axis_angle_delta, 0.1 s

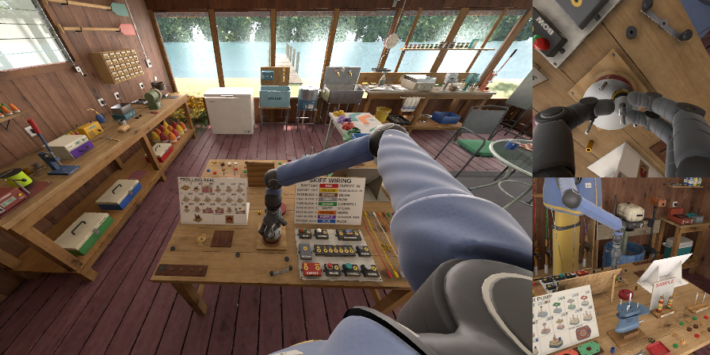R 645 -274 96, 0 0 -100, -38 92 0, 17, tips 0 -21 158, 15 18 160, -15 20 160. Base. Camera 136 -39 938, 72 -28 -63, -37 -93 0

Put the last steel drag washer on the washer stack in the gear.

position: 0.0 0.0 -1.4; rotation: 0.50 -0.86 0.08 0.1; gripper: 1.4; thumb: 0.0 0.1 -0.1; index: 0.0 -0.1 -0.1; middle: 0.0 -0.2 0.0
base: 0.0 0.0 0.0
